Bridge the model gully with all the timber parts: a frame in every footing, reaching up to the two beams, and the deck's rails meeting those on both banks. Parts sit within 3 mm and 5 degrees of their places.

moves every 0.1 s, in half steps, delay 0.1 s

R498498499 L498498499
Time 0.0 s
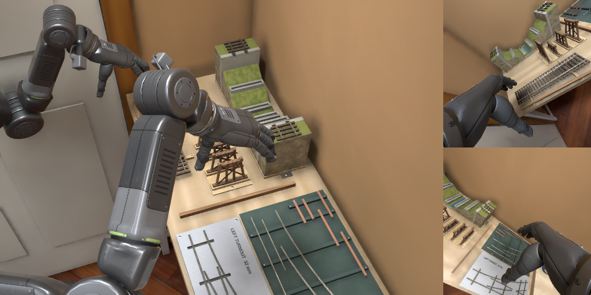C549 R502670393500600500594500535096t515488623i521606624m504606625r487607622l472604602e459658317 L437710481500600500406500465096t515512623i521394624m504394625r487393622l472396602e370725472

B503497497
B510488490
B520476480
B529465471
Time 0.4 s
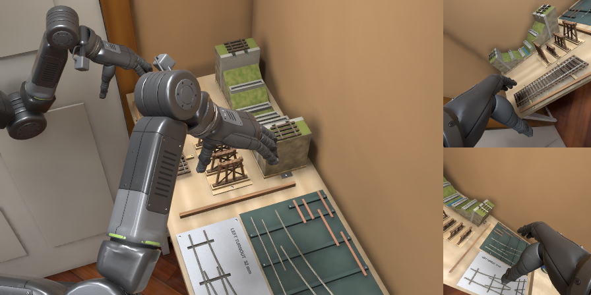C549 R504669389500600499594500533096t515488623i521606624m504606625r487607622l472604602e460658315 L440710479500600500406500467096t515512623i521394624m504394625r487393622l472396602e373725471

B535457465
B539453461
B538454462
B534459466
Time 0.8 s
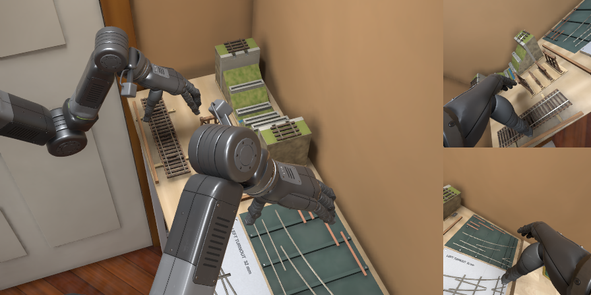C549 R526670360499600500597500523096t515488623i521606624m504606625r487607622l472604602e472658293 L472710455500600500403500477096t515512623i521394624m504394625r487393622l472396602e400725458

B527466472
B519476480
B509488490
hold
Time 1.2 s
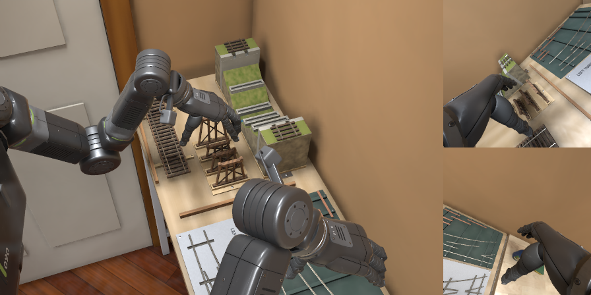C549 R538670338500600500599500516096t515488623i521606624m504606625r487607622l472604602e480658274 L491710438500600501401500484096t515512623i521394624m504394625r487393622l472396602e422725444

hold
hold
hold
hold
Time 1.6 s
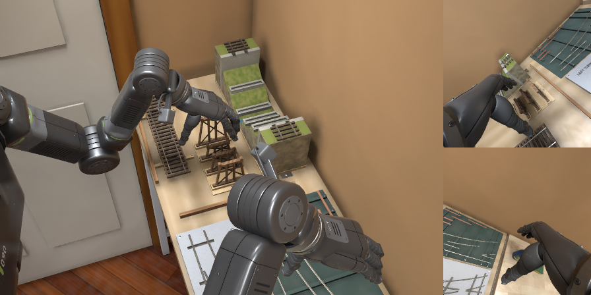C549 R536669340500600500599500516096t515488623i521606624m504606625r487607622l472604602e481658273 L490710439500600500401500484096t515512623i521394624m504394625r487393622l472396602e423725443

hold
hold
hold
hold
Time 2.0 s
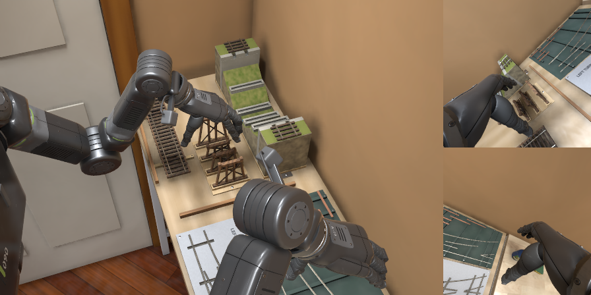C549 R537670339500600500599500516096t515488623i521606624m504606625r487607622l472604602e481658273 L491710438500600500401500484096t515512623i521394624m504394625r487393622l472396602e424725443

hold
hold
R498490499e497482497 L498490499e499490504
R496474499e492456491 L498474499e495472509
R496452499e487430489 L498454499e493452514
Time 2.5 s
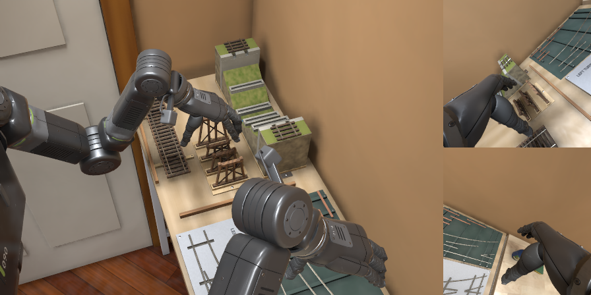C549 R537670339500600500599500516096t515488623i521606624m504606625r487607622l472604602e481657273 L490710438500600500401500484096t515512623i521394624m504394625r487393622l472396602e424725443

R496442499e488420492 L496442499e495440515
R498438499e489420494 L496438499e499438516
R498444499e491430497 L498444499e498442512
R500452500e492438497 L500452500e494446511
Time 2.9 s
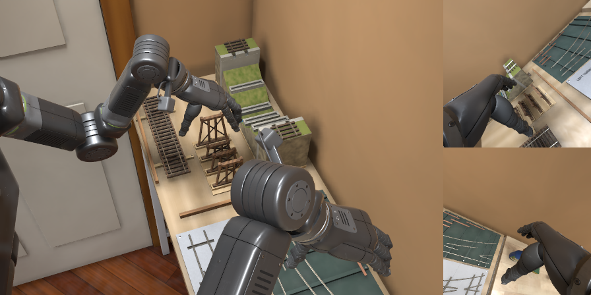C549 R537659339500600500599500516096t515488623i521606624m504606625r487607622l472604602e478643271 L490700438500600500401500484096t515512623i521394624m504394625r487393622l472396602e423715446

R498458499e495444496 L500458500e490450511
R498464499e494448494 L498464499e483454511
R498478499e496464494 Le484470509
hold
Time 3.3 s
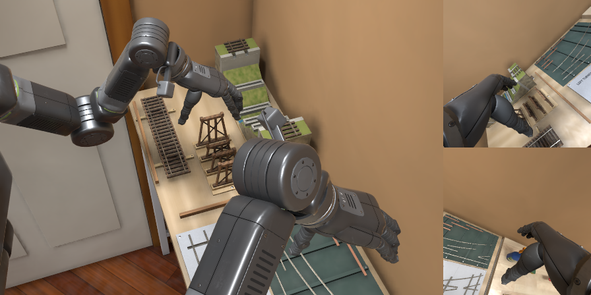C549 R537651339500600500599500516096t515488623i521606624m504606625r487607622l472604602e477631271 L491692438500600500401500484096t515512623i521394624m504394625r487393622l472396602e421705448

hold
hold
hold
hold
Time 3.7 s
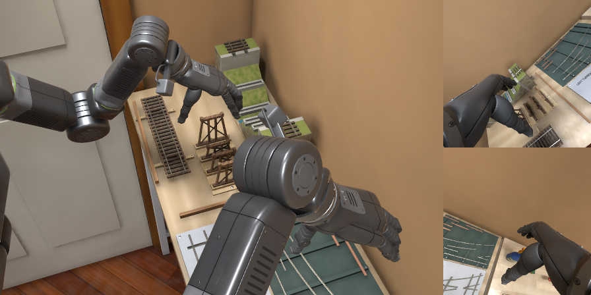C549 R537651339500600500599500516096t515488623i521606624m504606625r487607622l472604602e477630270 L490691438500600500401500484096t515512623i521394624m504394625r487393622l472396602e420703449

hold
Li498500500m500512501r500507501l500501500
Li496500500m500543488r500533498l502518507
Li495500500m501558464r502561474l505549500
Lm502542455r502553453l507562474
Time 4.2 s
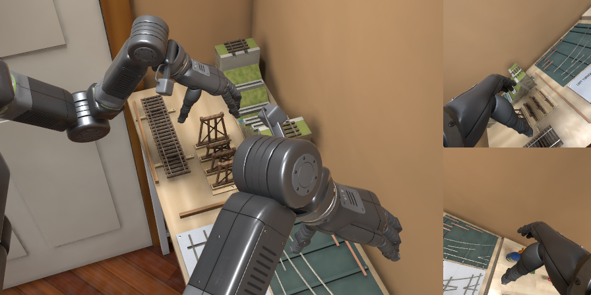C549 R537650339500600500599500516096t515488623i521606624m504606625r487607622l472604602e477629270 L490691438500600500401500484093t515512623i519394624m504413624r487406623l472401605e420703449

Li498500500m502518467r504528453l505542452
Lm501504486r502506474l503514463
Lm500502493r500501492l500498483
Lm500500496r500500495l500499494
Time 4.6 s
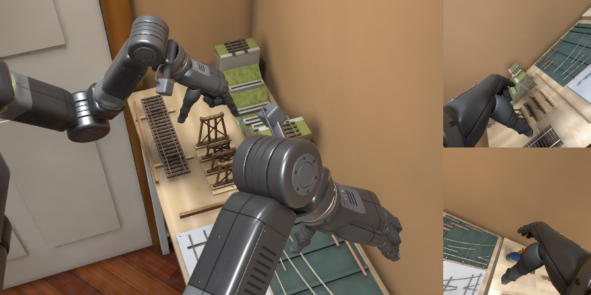C549 R537650339500600500599500516096t515488623i521606624m504606625r487607622l472604602e477629270 L490691438500600500401500484072t515512623i515395624m506456579r490460571l478462565e420703449

L497502508t500495501i500504501m500500497
L499512521500496500500
L499530540500492500500t500495501i500504501
L500548561500486500500i500503501
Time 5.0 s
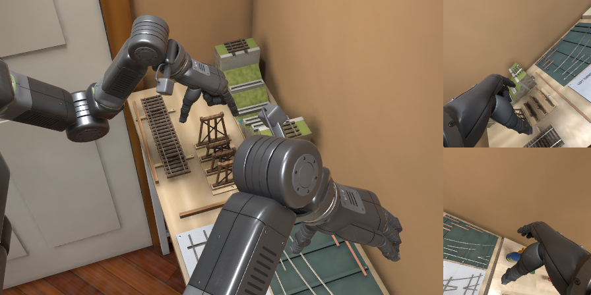C549 R537650339500600500599500516096t515488623i521606624m504606625r487607622l472604602e477629270 L491692440500600500401500484066t515508624i515398625m506456574r490460567l478461560e419703449

L499560576500482500500
L499564584501480498500
L499558576501482498500
L499544559501486498500
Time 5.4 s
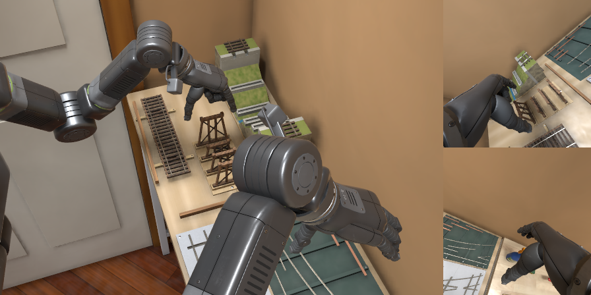C549 R537650339500600500599500516096t515488623i521606624m504606625r487607622l472604602e477629270 L491703453500600500404500473062t515506624i515401626m506457574r490460567l478461560e410706452

L498526535
L499510515
hold
L499498497
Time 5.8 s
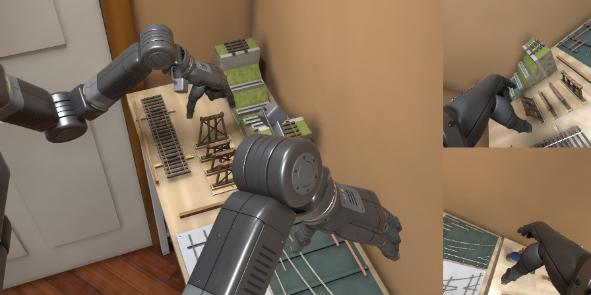C549 R537650339500600500599500516096t515488623i521606624m504606625r487607622l472604602e477629270 L491710462500600500405500467062t515506624i515401626m506457574r490460566l478461560e405707453

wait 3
L498496499
L497494497
hold
hold
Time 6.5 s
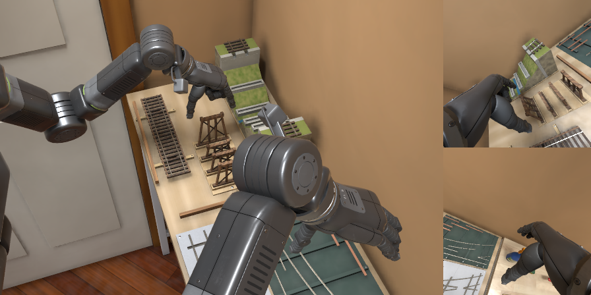C549 R537650339500600500599500516096t515488623i521606624m504606625r487607622l472604602e477629270 L491709461500600500405500468062t515506624i515401626m506457574r490460566l478461560e405707453

hold
L498510499500498500500t500498500i500501500
L499522497t500492500i500507500
L499528497t500488500i500511500
L498522499502500501500t500489500i500510499
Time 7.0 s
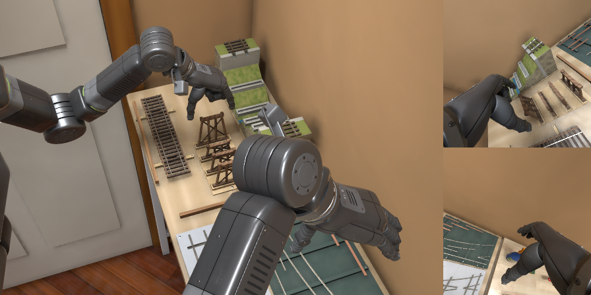C549 R537650339500600500599500516096t515488623i521606624m504606625r487607622l472604602e477629270 L491711461500600500406500467057t515503625i515404626m506457574r490460566l478461560e404708452

L498512499t500489500i500509500
L498504499t500489500i500511500
Lt500499500i500502500
Lt500496500i500506500m500500498r500499498l501499499
